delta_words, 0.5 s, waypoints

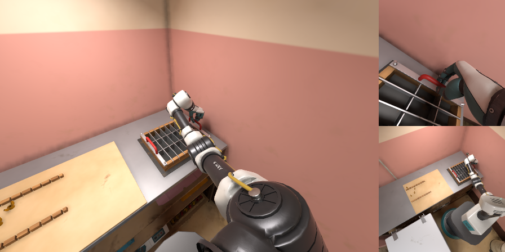R 48 526 695, 2 100 0, 78 -1 63, 7, tips 15 35 124, 24 57 126, 7 58 126, -10 43 56, -22 42 51. Base. Head -45 38. Camera 630, 1 64 77, 100 -2 0

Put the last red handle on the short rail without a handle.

R left 1 down 1 away 2 close 7t502517494i498490496m499492496r500500500l500500500 B500500500
